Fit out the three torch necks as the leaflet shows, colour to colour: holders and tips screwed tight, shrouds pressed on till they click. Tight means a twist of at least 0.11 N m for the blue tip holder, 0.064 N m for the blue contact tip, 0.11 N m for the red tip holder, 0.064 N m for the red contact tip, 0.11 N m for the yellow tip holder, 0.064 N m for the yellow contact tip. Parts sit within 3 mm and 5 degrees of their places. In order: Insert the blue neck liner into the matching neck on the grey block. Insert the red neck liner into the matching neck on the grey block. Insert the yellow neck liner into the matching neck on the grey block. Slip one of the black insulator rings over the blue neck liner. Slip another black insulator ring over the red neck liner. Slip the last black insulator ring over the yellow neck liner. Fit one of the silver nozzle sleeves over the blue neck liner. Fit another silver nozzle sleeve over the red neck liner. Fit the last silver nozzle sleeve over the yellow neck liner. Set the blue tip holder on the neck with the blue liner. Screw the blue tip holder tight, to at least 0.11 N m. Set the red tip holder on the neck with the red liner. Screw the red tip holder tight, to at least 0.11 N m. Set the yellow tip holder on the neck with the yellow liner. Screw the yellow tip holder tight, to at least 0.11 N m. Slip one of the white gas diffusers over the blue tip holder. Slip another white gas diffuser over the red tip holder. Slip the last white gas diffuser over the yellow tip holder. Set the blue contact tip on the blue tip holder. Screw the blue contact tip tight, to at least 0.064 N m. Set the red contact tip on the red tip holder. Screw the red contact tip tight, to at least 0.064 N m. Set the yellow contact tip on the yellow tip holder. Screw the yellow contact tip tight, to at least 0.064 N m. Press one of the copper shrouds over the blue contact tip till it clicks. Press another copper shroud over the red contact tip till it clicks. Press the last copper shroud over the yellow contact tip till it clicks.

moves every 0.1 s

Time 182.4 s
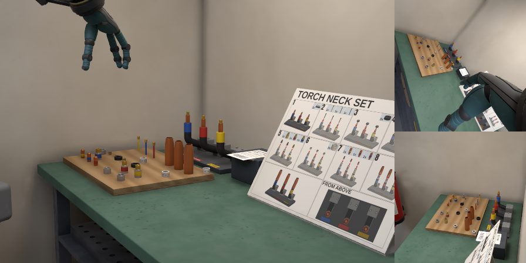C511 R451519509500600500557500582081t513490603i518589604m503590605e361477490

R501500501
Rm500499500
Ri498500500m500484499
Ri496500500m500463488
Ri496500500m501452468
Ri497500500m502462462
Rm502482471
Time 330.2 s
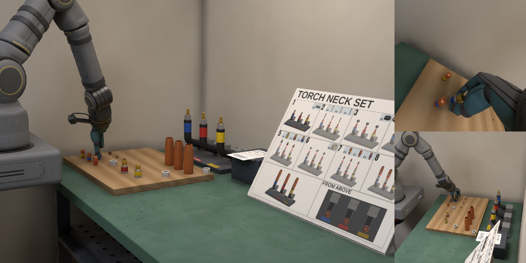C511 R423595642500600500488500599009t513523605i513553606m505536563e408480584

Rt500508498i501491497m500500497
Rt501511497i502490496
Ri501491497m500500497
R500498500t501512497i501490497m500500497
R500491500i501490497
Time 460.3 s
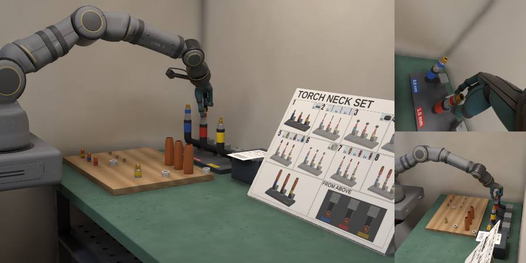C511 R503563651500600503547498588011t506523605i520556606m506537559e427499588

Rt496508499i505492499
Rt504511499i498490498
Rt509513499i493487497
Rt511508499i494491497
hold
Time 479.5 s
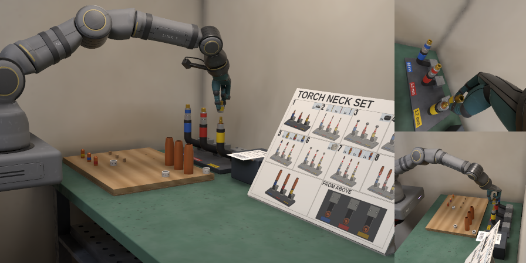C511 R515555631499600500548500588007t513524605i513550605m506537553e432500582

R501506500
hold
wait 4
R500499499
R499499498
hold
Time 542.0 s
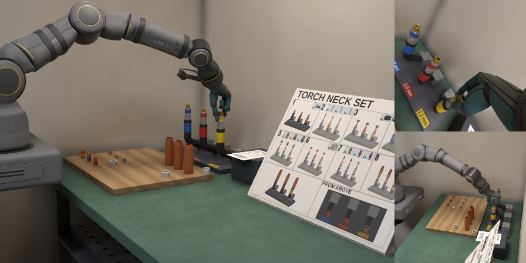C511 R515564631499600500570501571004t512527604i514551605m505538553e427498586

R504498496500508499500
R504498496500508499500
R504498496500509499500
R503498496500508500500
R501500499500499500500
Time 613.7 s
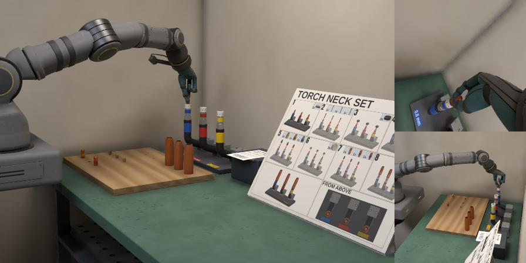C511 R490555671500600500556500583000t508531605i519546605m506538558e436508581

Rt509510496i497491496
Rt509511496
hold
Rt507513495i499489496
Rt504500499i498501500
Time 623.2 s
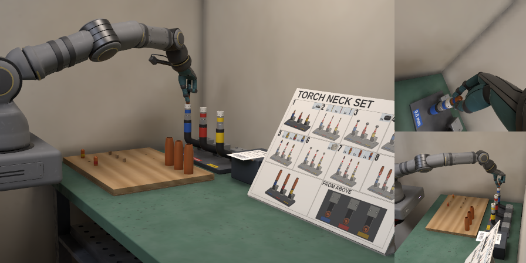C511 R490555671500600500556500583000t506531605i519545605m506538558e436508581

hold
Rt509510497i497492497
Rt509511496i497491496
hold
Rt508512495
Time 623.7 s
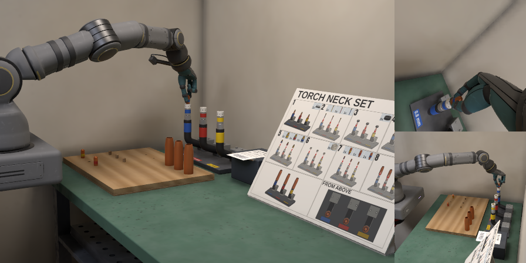C511 R490555671500600500556500583001t510529605i515547606m506538558e436508581

hold
Rt503500499i498501500
Rt503498500i498503500
Rt502496500i498505500
Rt500497500i500504500
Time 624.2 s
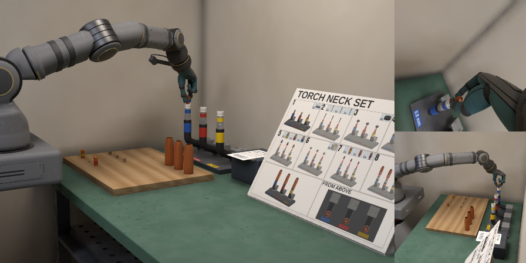C511 R490555671500600500556500583006t513526604i513551606m506538558e436508581

Rt495498500i504502500
R500500499t491501500i508499500
Rt490504500i510496500
Rt493506500i507495500
Rt500508499i501493499
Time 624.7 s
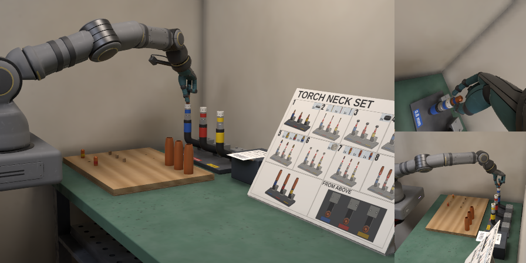C511 R490555671500600500556500583002t503529604i523549606m506538558e436508581

Rt507511498i496489497
Rt510512498i495487496
Rt510508499i496492498
Rt509507498
Rt509508498i496493497
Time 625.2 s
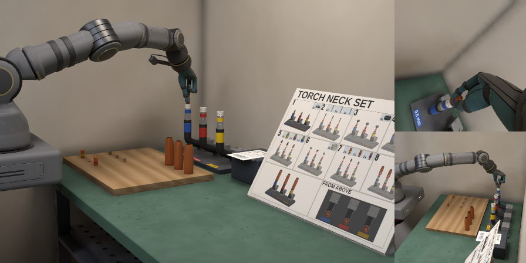C511 R490555671500600500556500583000t506532605i520545606m506538558e436508581

Rt510509497i497492496
Rt509510496
Ri498491496
Rt509512496i498490496
Rt508512496
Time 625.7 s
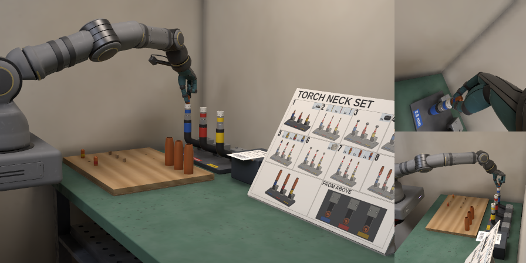C511 R490555671500600500556500583000t509530604i516547606m506538558e436508581

hold
Rt504499500i498503500
Rt503496500i498505500
Rt502495499i498505499
Rt498497499i502503499
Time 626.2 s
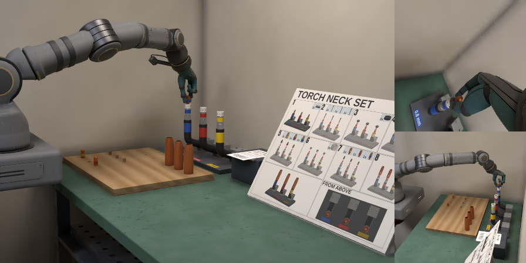C511 R490555671500600500556500583006t514526604i513552605m506538558e436508581

Rt493500500i507501500
Rt490503500i510498500
Rt490505500i508496500
Rt496507499i503493499
Rt504510499i497490498
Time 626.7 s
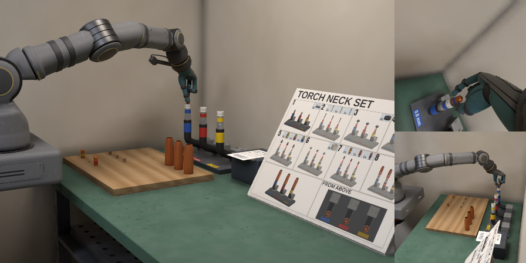C511 R490555671500600500556500583000t503530604i523548605m506538558e436508581

Rt509512498i495487497
Rt511508499i496491498
Ri497493498
Ri497493497
Rt509509497
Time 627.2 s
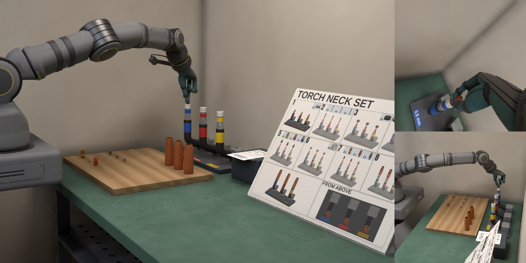C511 R490555671500600500556500583000t506531605i519545606m506538558e436508581

Rt510510497i497492496
Rt510510496
Rt510511496i497491496
hold
hold
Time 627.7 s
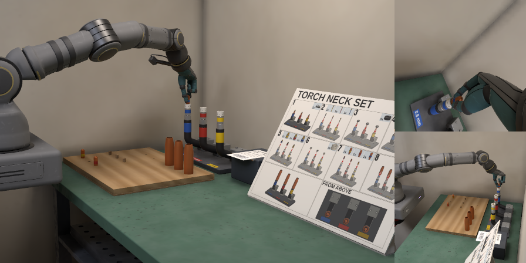C511 R490555671500600500556500583001t510529604i515547606m506538558e436508581

Rt504500500i497502500
Rt503497500i498504500
Rt502495499i498506500
Rt499496499i501504499
Rt494498500i505502500
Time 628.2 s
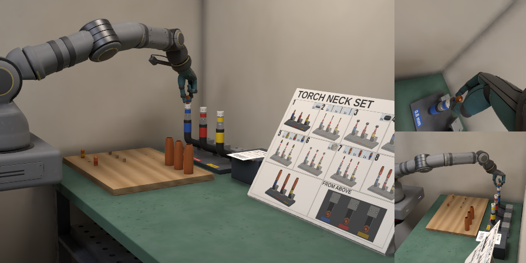C511 R490555671500600500556500583008t513525604i514553605m506538558e436508581

Rt490502500i509498500
Rt489505500i509495500
Rt494506500i505494500
Rt502509499i500492498
Rt508511498i495489497
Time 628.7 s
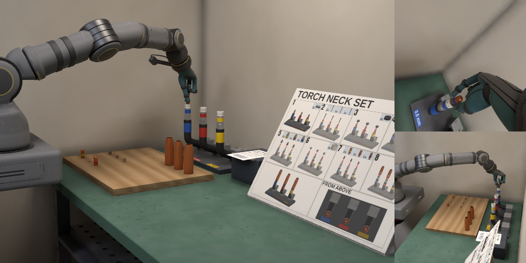C511 R490555671500600500556500583000t504531604i522546605m506538558e436508581

Rt510512497i495488496
Rt510507499i496493498
hold
Rt510508498
Rt510509497i498492497
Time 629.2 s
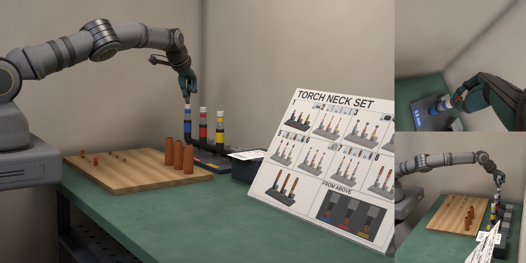C511 R490555671500600500556500583000t507531605i518546605m506538558e436508581

Rt509510496i497492496
Rt509511496i497491496
hold
Rt507513495
hold
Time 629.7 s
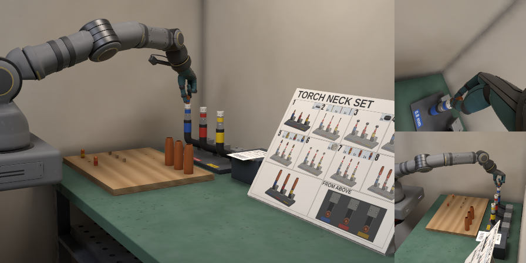C511 R490555672500600500556500583000t514530604i514548606m506538558e436508581

Rt501498499i499503500
Rt500495500i499506500
Rt498495500
Rt495497500i503503500
Rt491500500i507499500
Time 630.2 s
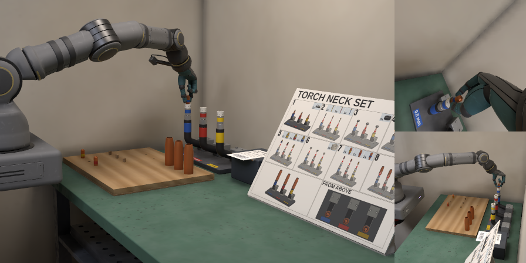C511 R490555671500600500556500583007t512526604i515553606m506538558e436508581

Rt489503500i509496500
Rt492505500i507495500
Rt498508499i502493499
Rt506511499i497490498
Rt510512498i495488496
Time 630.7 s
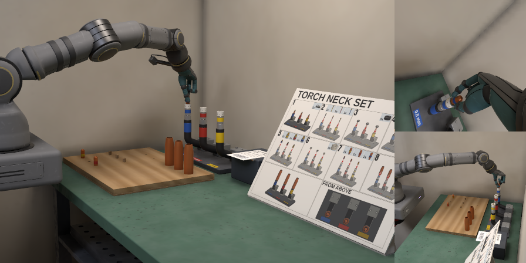C511 R490555671500600500556500583000t504532604i521545605m506538558e436508581

Rt510508499i496492498
Rt510507498
hold
Rt509509497i497492496
Rt509510497
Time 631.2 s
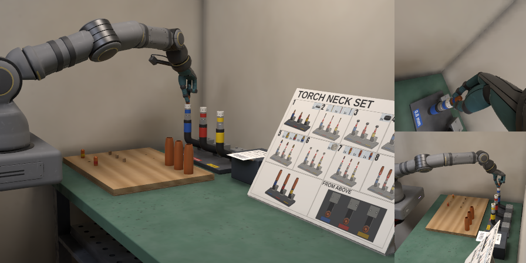C511 R490555671500600500556500583000t507531604i519546606m506538558e436508581

Rt509511496i497491495
Ri498490496
Rt508512495
hold
Rt503499500i499501500
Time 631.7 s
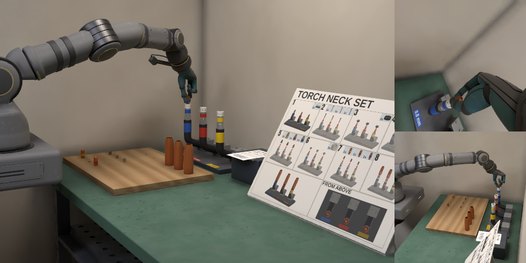C511 R490555671500600500556500583001t513530604i514548606m506538558e436508581

Rt502496500i499504500
Rt501495500i499505500
R501500499t498497500i502503500
Rt493499500i506501500
Rt489503500i509498500
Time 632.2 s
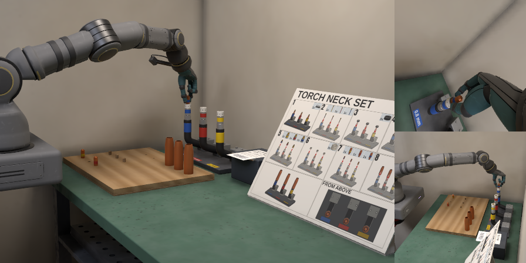C511 R490555671500600500556500583007t510525604i517553606m506538558e436508581

Rt490505500i509496500
Rt495507499i504494499
Rt503509499i499491498
Rt509512498i495488497
Rt511508499
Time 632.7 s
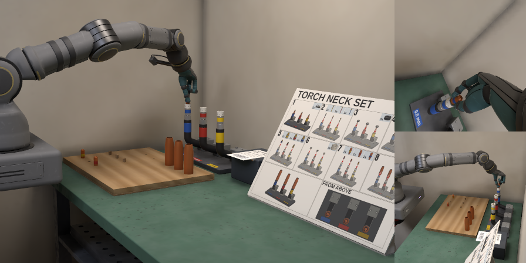C511 R490555671500600500556500583000t505532604i521545605m506538558e436508581

hold
Rt510507498i497493497
Rt510508497
Rt509509497i496492496
Rt510510496
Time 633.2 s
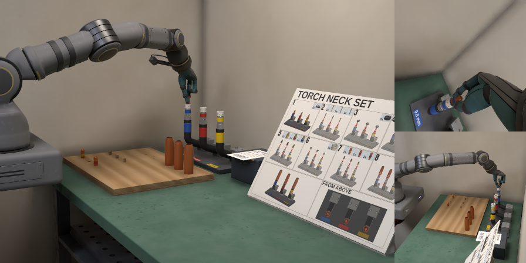C511 R490555671500600500556500583000t508530604i517546606m506538558e436508581

Rt509511496
Ri499490496
Rt507513496
Rt503500500i498501500
Rt502498500i498503500
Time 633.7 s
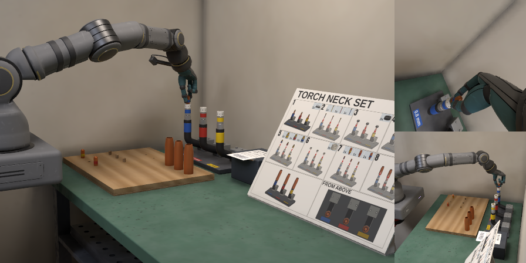C511 R490555671500600500556500583003t512528605i514549606m506538558e436508581

Rt502496500i498505500
Rt500497499i500504499
Rt495498499i504502499
Rt491501500i508499500
Rt490504500i510496500
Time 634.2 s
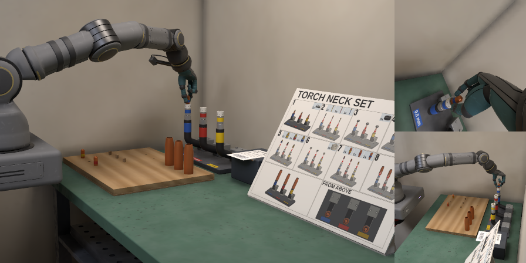C511 R490555671500600500556500583007t508526604i518552605m506538558e436508581

Rt494506500i507495500
Rt500508499i501492499
Rt507511498i496489497
Rt509512498i494487497
Rt510508499i496493498
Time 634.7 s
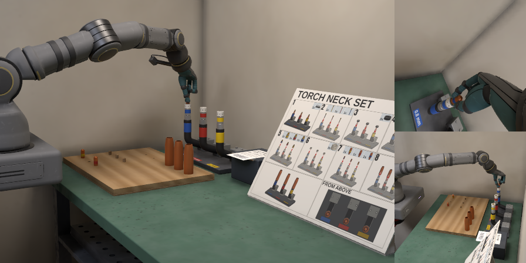C511 R490555671500600500556500583000t505532604i520544605m506538558e436508581

hold
Rt510508498
Rt509509497i497492496
Rt509510496
Rt509511496i497491496
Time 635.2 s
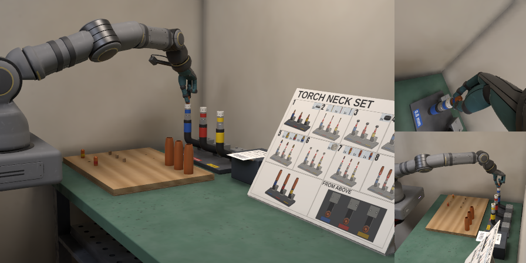C511 R490555671500600500556500583000t508530605i517547606m506538558e436508581

Ri498490496
R500500499t508513495
hold
Rt503499499i498502500
Rt503496500i499505500
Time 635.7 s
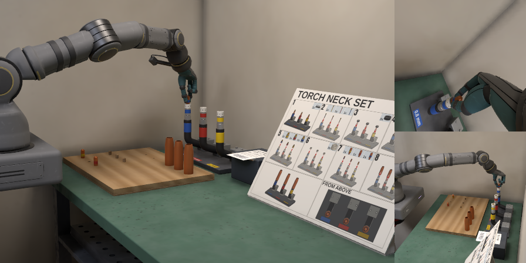C511 R490555671500600500556500583002t512529604i514549606m506538558e436508581

Rt502495500
Rt498497500i503503500
Rt493500500i507500500
Rt489504500i509497500
Rt490505500i508496500
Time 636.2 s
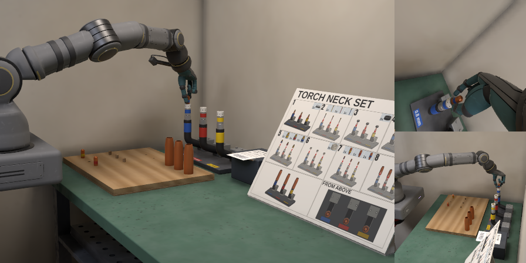C511 R490555671500600500556500583005t506527604i521551606m506538558e437508581

Rt497507499i503494499
Rt505510499i498490498
Rt510512498i495487496
Rt510508499i495491497
Rt509507498
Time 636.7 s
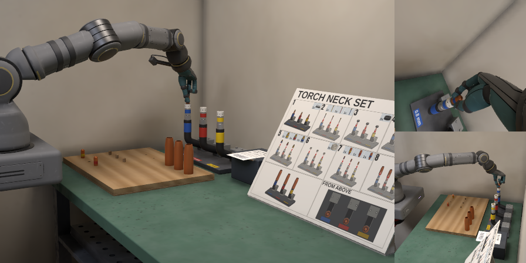C511 R490555671500600500556500583000t506532604i520544605m506538558e437508581

Rt510508498
Rt510509497
Ri497492496
Rt509511496
Ri497490496
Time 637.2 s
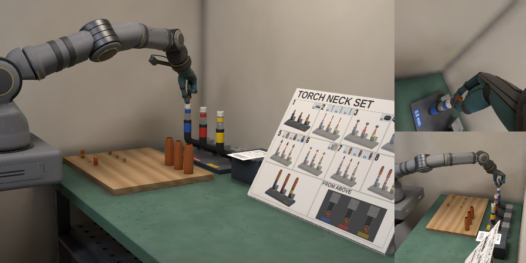C511 R490555671500600500556500583001t510530605i515548606m506538558e436508581

Rt507512495
Rt506513495
Rt502500499i500501500
Rt501497500i500503500
Rt500495500i499505500
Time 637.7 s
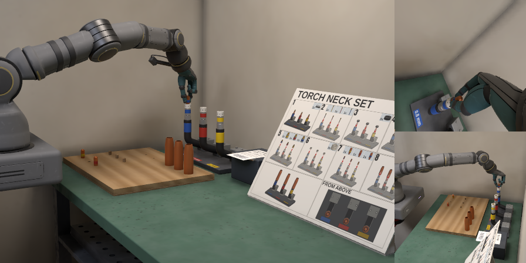C511 R490555671500600500556500583003t514528604i513550606m506538558e436508581

Rt498496500i501503500
Rt494498500i505501500
Rt490502500i509498500
Rt490505500i510496500
Rt494506499i506495499
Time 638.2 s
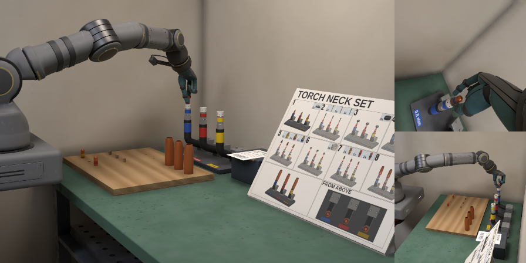C511 R490555671500600500556500583004t504528604i522550606m506538558e437508581

Rt501509499i499492498
Rt507511498i495488497
Rt509512498i494488497
Rt510507499i497493498
Ri497493497
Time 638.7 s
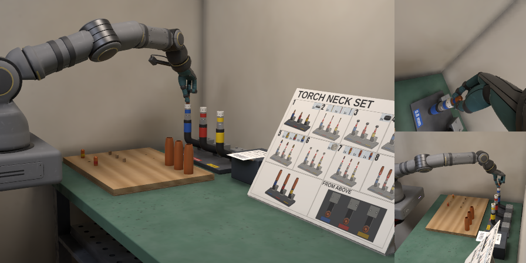C511 R490555671500600500556500583000t506532604i519545606m506538558e436508581

Rt510508498
Rt510509497i497492496
Rt510510496
Rt509511496
Ri498490496
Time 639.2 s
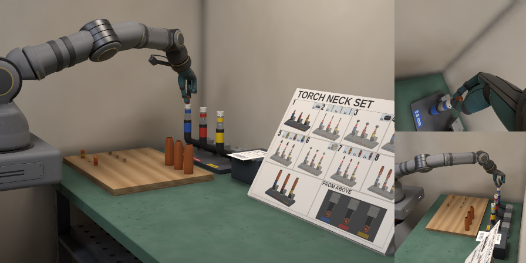C511 R490555671500600500556500583000t510530604i516547606m506538558e436508581

R501500499t507513495
hold
Rt502498499i499503500
Rt500495500i499506500
Rt498495500i500505500
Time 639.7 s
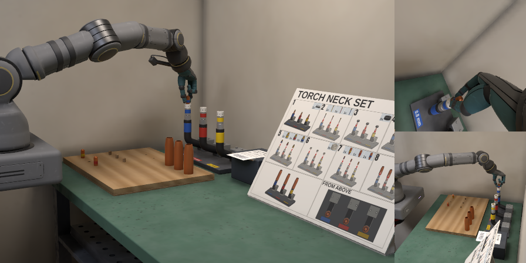C511 R490556671500600500556500583003t515528604i513550606m506538558e436508581

Rt495497500i504503500
Rt491500500i508500500
Rt489503500i509497500
Rt492505500i507495500
Rt499508499i502493499
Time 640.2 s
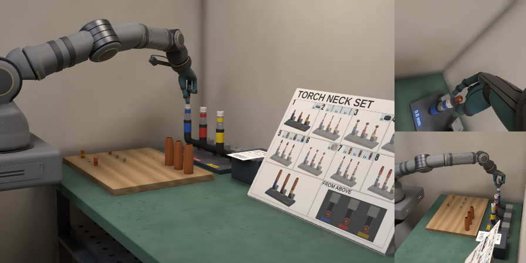C511 R490556671500600500556500583004t504528604i522550606m506538558e437508581

Rt506511499i497489498
Rt509512498i494487496
Rt510508499i496492498
hold
Rt510508498i498493497
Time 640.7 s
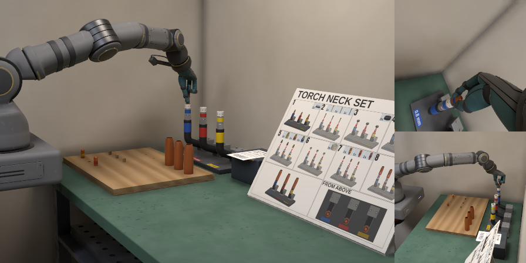C511 R490555671500600500556500583000t507531605i520545606m506538558e437508581

Rt509509497i497492496
Rt509510496
Rt509511496i497491496
hold
Rt508512496
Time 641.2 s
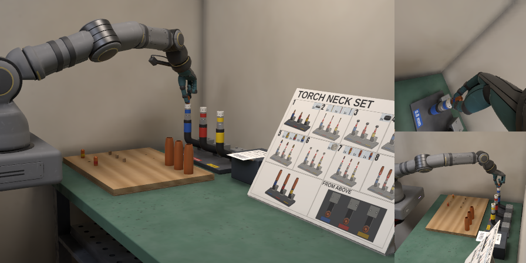C511 R490556671500600500556500583001t509530605i515547606m506538558e436508581

Rt508513495
Rt504499499i498502500
Rt504496500i498505500
Rt502495500i498505500
Rt498497500i501504500
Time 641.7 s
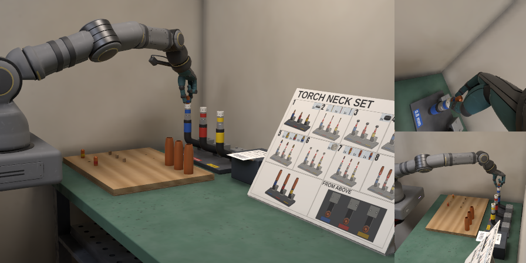C511 R490556671500600500556500583007t514526604i513552606m506538558e437508581

Rt493499500i505501500
Rt490503500i509498500
Rt490505500i509495500
Rt496507499i505494499
Rt503509499i499491498
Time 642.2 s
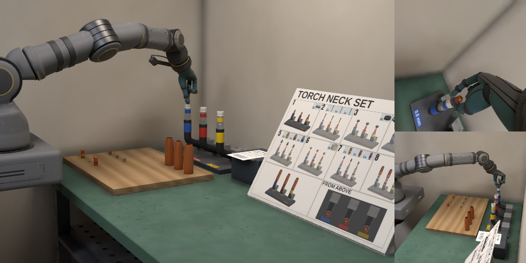C511 R490556671500600500556500583001t503530604i523548606m506538558e437508581

Rt509512498i495488497
Rt511508499
Ri496493498
Rt509508498i497493497
Rt509509497i497493496
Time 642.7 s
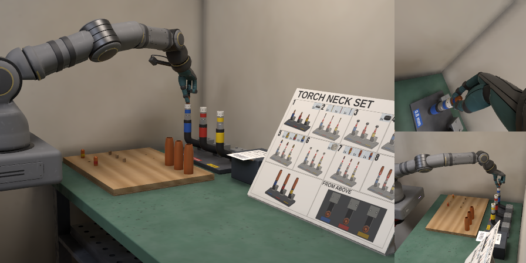C511 R490555671500600500556500583000t507531605i519545606m506538558e436508581

Ri497492496
Rt509511496
Rt509511496
Rt509512495i499490496
hold
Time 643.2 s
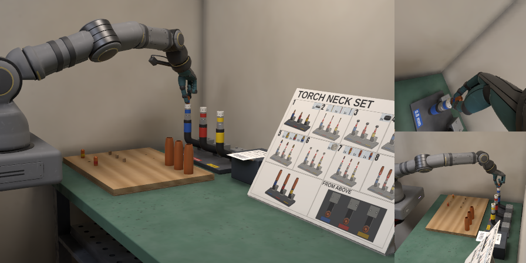C511 R490556671500600500556500583000t510530604i516547606m506538558e436508581

Rt504500500i497501500
Rt503498500i497504500
Rt503496500i498506500
Rt500496500i500504500
Rt495498500i504502500
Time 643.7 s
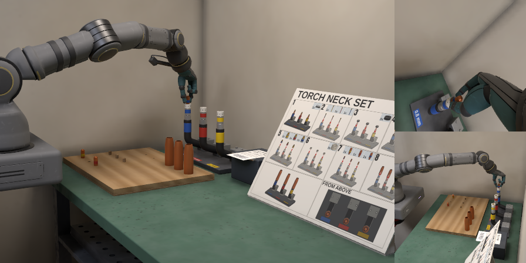C511 R490556671500600500556500583007t514525604i513553606m506538558e437508581

Rt490501500i508499500
Rt489504500i509496500
Rt493506500i507495500
Rt500508499i501492499
Rt507511498i496489497
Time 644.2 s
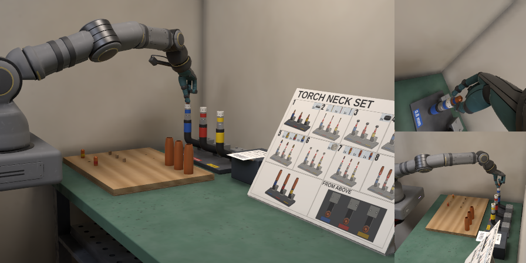C511 R490556671500600500556500583000t504531604i522547605m506538558e437508581

Rt510512497i495487496
Rt510508499i496493498
Rt510507498
Rt510508498i497493497
Rt509509497i497492496
